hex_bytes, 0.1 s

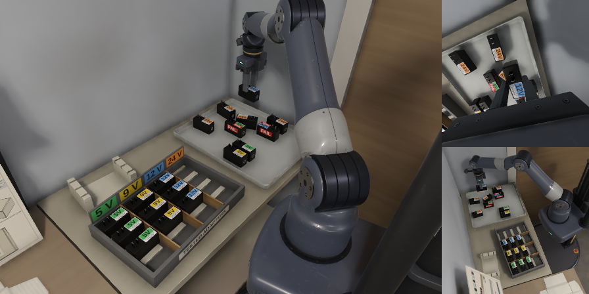R 120 554 1070, 0 100 0, 71 0 70, 31. Base. Camera 705, 2 62 79, 100 -3 0

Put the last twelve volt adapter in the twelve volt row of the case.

77D6CD7E27F98056EFCCC800800800
